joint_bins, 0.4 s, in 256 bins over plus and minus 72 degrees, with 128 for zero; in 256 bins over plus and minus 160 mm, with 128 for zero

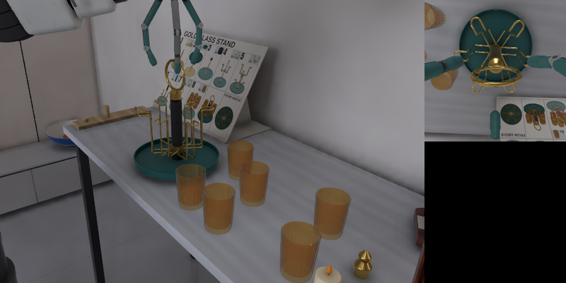R joints 122 69 -99 134 109 -96 32, 428 -275 267, 0 0 -100, 84 54 0, 95, tips 0 -54 199, 47 27 199, -47 27 199. Torso joints 313. Base. Camera -395 -708 482, 84 34 -41, 38 -92 1

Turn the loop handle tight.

126 128 127 129 126 129 128 139 128 128 128 128 128 128 128 128 128 128 128 128 128
